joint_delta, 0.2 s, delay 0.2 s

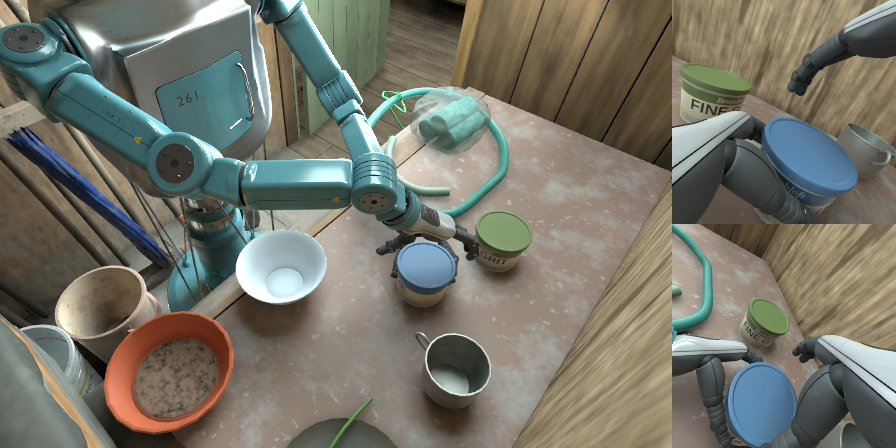R joints 78 -7 -57 39 54 -58 -4, 648 62 912, -2 3 -100, 74 67 0, 96, tips 15 -31 111, 21 124 112, 4 125 113. L joints 35 17 -42 77 -16 -26 123, 649 74 836, 52 -74 -42, -82 -57 0, 91, tips 14 6 125, 21 -101 125, 4 -98 126. Torso joints 293. Camera 854 -403 1546, -44 49 -75, 74 67 0

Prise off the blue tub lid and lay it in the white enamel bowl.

R499501501503499499501500t500500500i500500500m500500500 L519527466500551528484485t502455500i499529504m500518499
